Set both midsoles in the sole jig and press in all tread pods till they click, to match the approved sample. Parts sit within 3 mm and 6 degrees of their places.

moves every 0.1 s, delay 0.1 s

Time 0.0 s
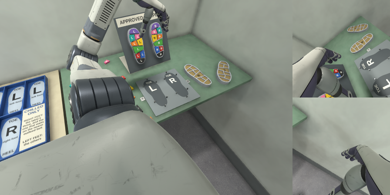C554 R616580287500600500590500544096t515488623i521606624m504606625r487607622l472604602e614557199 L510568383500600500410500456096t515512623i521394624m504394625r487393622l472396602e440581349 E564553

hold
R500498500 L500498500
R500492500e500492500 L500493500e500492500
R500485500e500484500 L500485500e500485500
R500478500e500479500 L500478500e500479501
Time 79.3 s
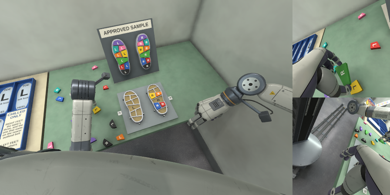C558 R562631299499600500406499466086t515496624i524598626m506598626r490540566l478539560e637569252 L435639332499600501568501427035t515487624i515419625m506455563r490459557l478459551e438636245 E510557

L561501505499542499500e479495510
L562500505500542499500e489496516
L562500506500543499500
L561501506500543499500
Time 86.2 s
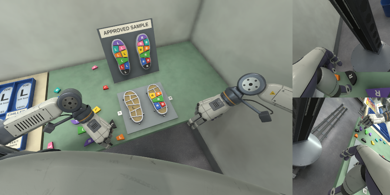C558 R562631299499600500406499467086t515496624i524598626m506598626r490540566l478539560e637569251 L456643283500600500425500567035t515488624i515419625m506456574r490459566l479461560e374593255 E510557

L501511499
L501521499500501500500
L501523499
L500519500
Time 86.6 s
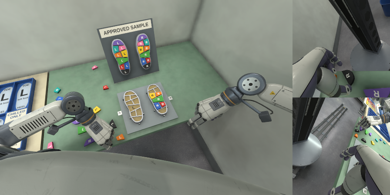C558 R562631299499600500406499466086t515496624i524598626m506598626r490540566l478539560e637569251 L456649282500600500426500567035t515488624i515419625m506456574r490459566l479461560e375595254 E510557

L500514500
L500509500t500493500i500506500
L500505500t500487500i500512500
Li500512500
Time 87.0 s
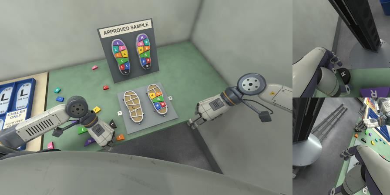C558 R562631299499600500406499466086t515496624i524598626m506598626r490540566l478539560e637569251 L456654282500600500426500567031t515485625i515422625m506456574r490459566l479461560e377597253 E510557

Lt500496500i500503500
Lt500494499i501506499m500500497r500500498l500500498
Lt500489498i501510498r500500497l501500497
L500499500m500500497
L500492500t501487497i501513497m500500497r500500497l501499497
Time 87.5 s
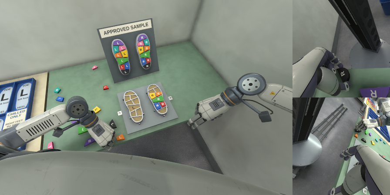C558 R562631299499600500406499466086t515496624i524598626m506598626r490540566l478539560e637569251 L456654282500600500426500567022t515479625i515427625m506456572r490459564l479461557e377598253 E510557

L500483500500499500500m500500497r500500497
L503477502500495500500m500500497l500500498
L510474505500491500500m500500497r500500497l500500498e500499502
L524475514500485500500e512516508
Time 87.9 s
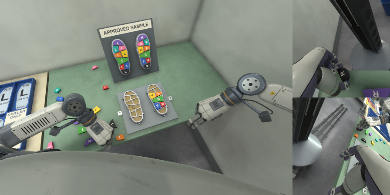C558 R562631299499600500406499466086t515496624i524598626m506598626r490540566l478539560e637569251 L457647283500600500423500564021t515478624i515428625m506456568r490459561l479460555e375595254 E510557

L539479523500480500500t501488498m500500497r500499497l500499498
L548487528500479500500
L551495530500479500500m500500497r500499498l500499498
L552499531500478499500
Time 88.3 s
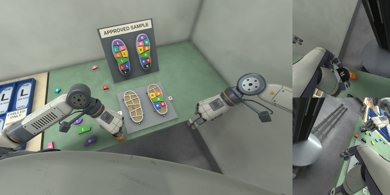C558 R562631299499600500406499466086t515496624i524598626m506598626r490540566l478539560e637569251 L473639292500600500408500540022t515479624i515428625m506456565r490459558l479460553e389610263 E510557

L552500530500478499500
L552500530500478500500m500499499r499499499l500499499e551529519
L551500530500478500500e553525517
L552500530501478500500
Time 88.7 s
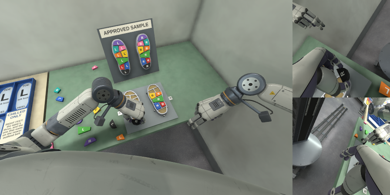C558 R562631299499600500406499466086t515496624i524598626m506598626r490540566l478539560e637569251 L496639306500600499400500509022t515479624i515428625m506456563r490458557l478459551e411622273 E510557

L551501529501478500500
L547504527501480500500
L541507524501482500500
L529509517501486500500
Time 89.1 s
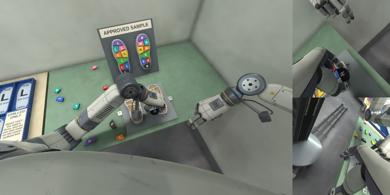C558 R562632299499600500406499466086t515496624i524598626m506598626r490540566l478539560e637569251 L516640318500600499402499479022t515479624i515428625m506455563r490458556l478458551e431627279 E510557

L515510509501492499500
L505508504501496499500
L501504501
L500501500500500500500
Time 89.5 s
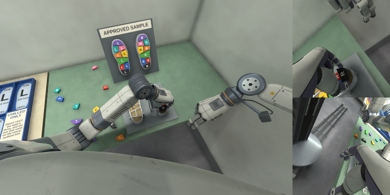C558 R562632299499600500406499466086t515496624i524598626m506598626r490540566l478539560e637569251 L523643321500600500405500468022t515479624i515428625m506455563r490458556l478458551e435628278 E510557

hold
hold
L500504499
L499507498500499501500
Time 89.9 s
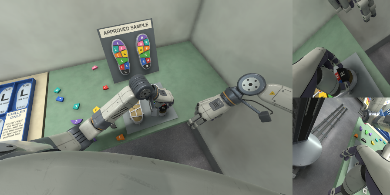C558 R562632299499600500406499466086t515496624i524598626m506598626r490540566l478539560e637569251 L523643321500600500405500468022t515479624i515428625m506455563r490458556l478458551e435628278 E510557

L499508499
L500507500
L501506500
Lt501490499i501509499
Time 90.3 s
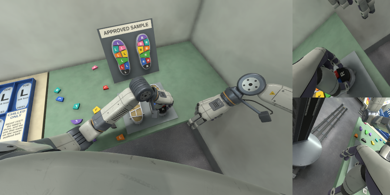C558 R562632299499600500406499467086t515496624i524598626m506598626r490540566l478539560e637569251 L523646321499600500406499467022t515479624i515428625m506455563r490458556l478458551e435629277 E510557

L500501500t500497500i500503500
Lt500501500i500499500
Lt500503500i500497500
Lt500504500i500496500
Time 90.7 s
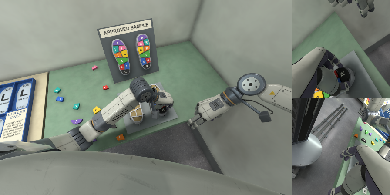C558 R562632299499600500406499467086t515496624i524598626m506598626r490540566l478539560e637569251 L523647321499600500406499467024t515480625i515427625m506455563r490458556l478458551e435629276 E510557

hold
Lt500503500i500499500m500501503r500500502l500501502
Lm500501506r501503503l500501503
L500499500t500501500i500499500m500500507r500502506l501502506
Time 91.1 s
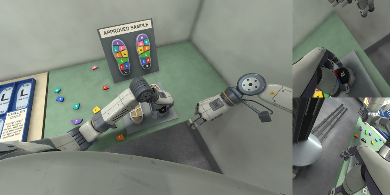C558 R562632299499600500406499466086t515496624i524598626m506598626r490540566l478539560e637569251 L523647321499600500406499467030t515484625i515423625m506456564r490458557l478459552e435629276 E510557

L500494500m500500506r500501504l501501504
L500489500t500494500i500505500m500500506r500500506l501501506
L500489501t501494499l501501503
L501491501t500495500l500501503
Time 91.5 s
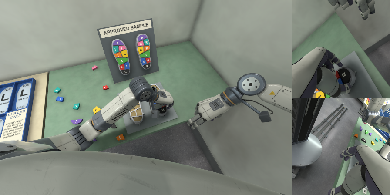C558 R562632299499600500406499466086t515496624i524598626m506598626r490540566l478539560e637569251 L523644321499600500406499467026t515482625i515425625m506456572r490460564l479461558e435628278 E510557

L501493501t500495499i500504499l500500501
L501495501t500499500i500501500
L501497501
L500499501t500502500i500499500
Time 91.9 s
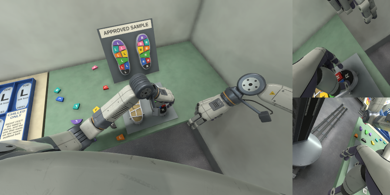C558 R562632299499600500406499466086t515496624i524598626m506598626r490540566l478539560e637569251 L523641321499600500406499467020t515477624i515428625m506456574r490460566l479461560e436628279 E510557

hold
Lt500501500
L501500501500500499500
L504501503501500495500
L508503505503500492500
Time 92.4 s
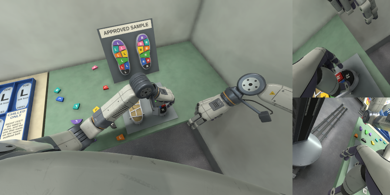C558 R562632299499600500406499466086t515496624i524598626m506598626r490540566l478539560e637569251 L523641322500600500406500467022t515479624i515428625m506456574r490460566l479461560e436628279 E510557

L511505506503500491500
L511506506503500491500
L507509504
L502513501
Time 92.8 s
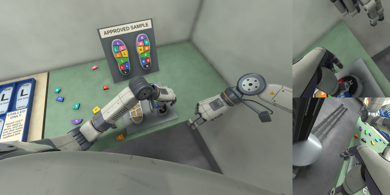C558 R562632299499600500406499466086t515496624i524598626m506598626r490540566l478539560e637569251 L528643325513599504406514467022t515479624i515428625m506456574r490460566l479461560e435629275 E510557

L500515500e500504491
L499519499500500500500
L500519500
hold
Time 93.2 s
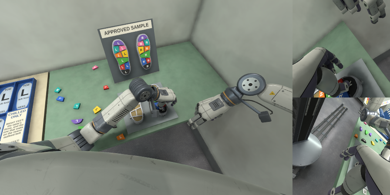C558 R562631299499600500406500466086t515496624i524598626m506598626r490540566l478539560e638569252 L529645326514599505407515468021t514478623i515428625m506456574r490460566l479461560e437630275 E510557

L501518501t501502502
hold
L501516500
L501505500t500502502
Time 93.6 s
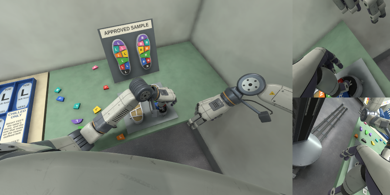C558 R562631299499600500406499466086t515496624i524598626m506598626r490540566l478539560e638569252 L529645326513599505407514467020t515477623i515428625m506456574r490460566l479461560e437630275 E510557

L499493500499501499500t500504501i500499500
L490487496500505499500t501498500i501505500l500500499
L477485490501511500500t500499500i500501501l501500500
L461491483500518501500t500499500
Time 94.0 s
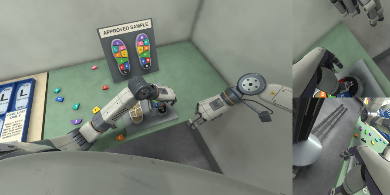C558 R561631298499600500406499467086t515496624i524598626m506598626r490540566l478539560e637569251 L526642324513599504405513470022t515479625i515428625m506456574r490460566l479461560e434629275 E510557

L449496479499523501500
L443499477499525502500e447482495
L443500476500526503500e450480492
L442500475500526503500e453478492
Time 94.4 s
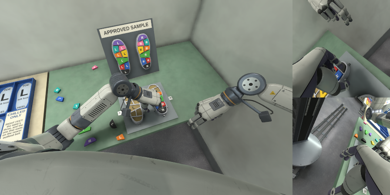C558 R562631299499600500406499467086t515496624i524598626m506598626r490540566l478539560e637569251 L507639316512599500401512500020t515478625i515428626m506456574r490460566l479461560e415623275 E510557

L441500475500526503500e454475490
L442501475500526503500
L442501475500527503500
L442501475500526503500
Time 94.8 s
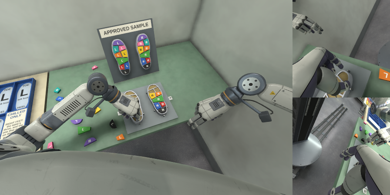C558 R562631299499600500406499467086t515496624i524598626m506598626r490540566l478539560e637569251 L482639305507600498407507537021t515478625i515428626m506456574r490460566l479461560e395613271 E510557

L443500476500526503500
L442500475501527503500
L442501475501526502500
L446503476501524502500e472459483
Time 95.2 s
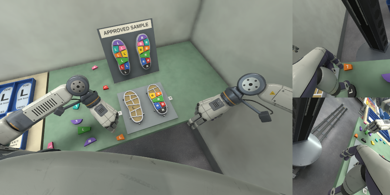C558 R562631299499600500406499467086t515496624i524598626m506598626r490540566l478539560e637569251 L458639295503600498428503569021t515478625i515428626m506456574r490460566l479461560e379598265 E510557

L452505479501522502500
L466507485501516502500
L481508492501510501500
L492506497500505501500
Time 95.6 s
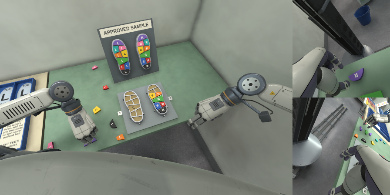C558 R562631299499600500406499467086t515496624i524598626m506598626r490540566l478539560e637569251 L438642286500600500453500588021t515478625i515428626m506456574r490460566l479461560e369580258 E510557

hold
hold
hold
L500511500
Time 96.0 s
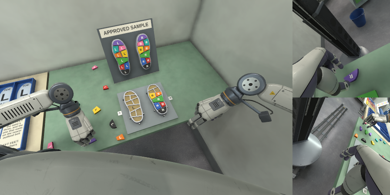C558 R562631299499600500406499467086t515496624i524598626m506598626r490540566l478539560e637569251 L436643285500600500456500590021t515478625i515428626m506456574r490460566l479461560e369580258 E510557

L500522500
L501524500
L501520500
L500514500
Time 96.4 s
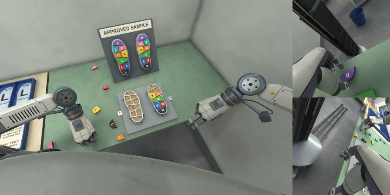C558 R562631299499600500406499466086t515496624i524598626m506598626r490540566l478539560e637569251 L436650285500600499456500590021t515478625i515428626m506456574r490460566l479461560e370585257 E510557

L500509500t500494500i500508500
L500505500t500489500
Lt500495500i500508499
Lt500495500i500505499
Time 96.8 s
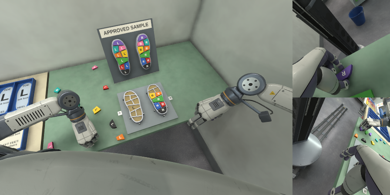C558 R562631299499600500406499466086t515496624i524598626m506598626r490540566l478539560e637569251 L436654285500600500456500590011t515471625i515435626m506456574r490460566l479461560e371587257 E510557

Lt500498499i500507499
Lt501492498i501509498m500500498r500500499l500500498
Lt501488496i502513496m500500497r500500497
Lm500500497l500500497
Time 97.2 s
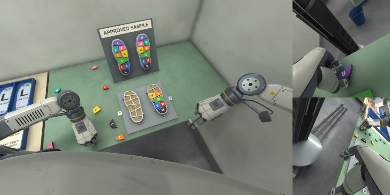C558 R562631299499600500406499466086t515496624i524598626m506598626r490540566l478539560e637569251 L436654285500600500456500590010t515471625i515437626m506456573r490460565l479461559e371587257 E510557

L500498500t501487496i502513496m500500497r500500497
L500492500t501487497m500500497r500500497l501500497
L501484500t501488497m500500497r500500497
L503477503m500500497r500500497l501499498
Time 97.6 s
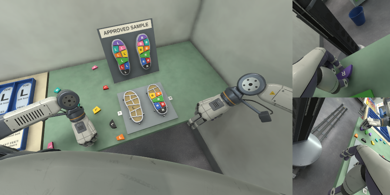C558 R562631299499600500406499466086t515496624i524598626m506598626r490540566l478539560e637569251 L436652285500600500456500590009t515471624i515438626m507456569r490460561l479461556e371585257 E510557

L507474508m500500497r500499497l500500498
L520475520
L533479533m500500497r500499498l500500498
L541487541500501500500e535534546
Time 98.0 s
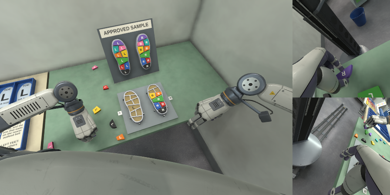C558 R562631299499600500406499466086t515496624i524598626m506598626r490540566l478539560e637569252 L440643289500600500456500590009t515471624i515438626m507456566r490460558l479461553e373588262 E510557

L543495544e536519554
L543499543m500499498r499499499l500499499e535509553
L543500543e537503551
L543500544e541503546
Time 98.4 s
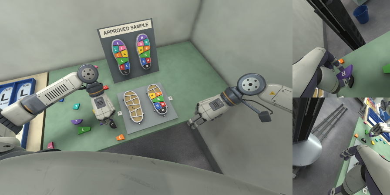C558 R562631299499600500406499466086t515496624i524598626m506598626r490540566l478539560e637569251 L460639309499600499457500590009t515471624i515438626m507455563r490459557l479460552e392598288 E510557

L543500544r500499499l500499499e542498544
L543500543e544496540
L543499543501501499500
L543499543
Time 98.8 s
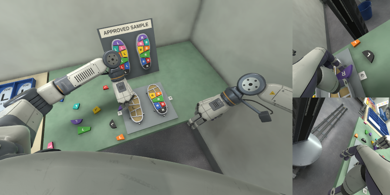C558 R562631299499600500406499466086t515496624i524598626m506598626r490540566l478539560e637569251 L479639328499600499457500590010t515471624i515438626m507455563r490458556l478459551e412598305 E510557

L543500543
L543500543501500500500
L542501542
L540503540
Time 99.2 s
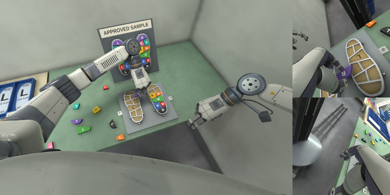C558 R562631299499600500406499466086t515496624i524598626m506598626r490540566l478539560e637569251 L495639344500600499457501590009t515471624i515438626m507455563r490458556l478458551e430595314 E510557

L536506535e555473517
L524508524e541477512
L512509514
L504507505
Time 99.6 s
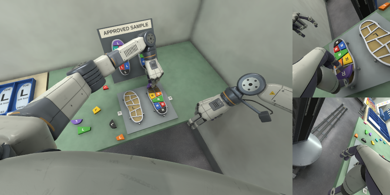C558 R562632299499600500406499466086t515496624i524598626m506598626r490540566l478539560e637569251 L509641358499600499458500591009t515471624i515438626m507455563r490458556l478458551e452586321 E510557

hold
hold
L500501500
hold
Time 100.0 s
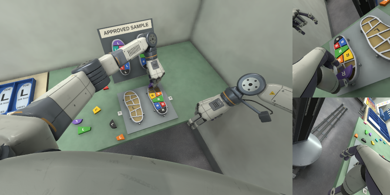C558 R562632299499600500406499466086t515496624i524598626m506598626r490540566l478539560e637569251 L511643360500600500457500591010t515471624i515438626m507455563r490458556l478458551e456585321 E510557

L500501500
L500504500500501500500
L500508500
L500508500
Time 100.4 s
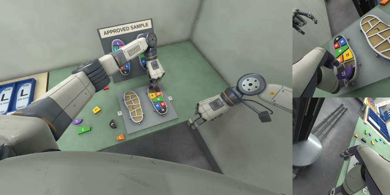C558 R562632299499600500406499466086t515496624i524598626m506598626r490540566l478539560e637569251 L511644360500600500458500591010t515471624i515438626m507455563r490458556l478458551e456585321 E510557

L500507500
L501505500
L501503500t501490498i502509498r500499500
Lt500497499i500503499r500499500
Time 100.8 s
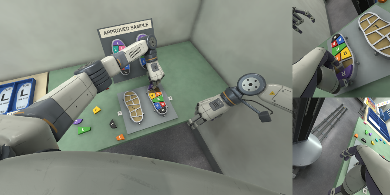C558 R562632299499600500406499467086t515496624i524598626m506598626r490540566l478539560e637569251 L511647360500600500458500591010t515471624i515438626m507455563r490458556l478458551e458586321 E510557

Lt500501500i500499500r500501500
Lt500503500i499496500r500501500
Lt500504500i499494500
L500501500
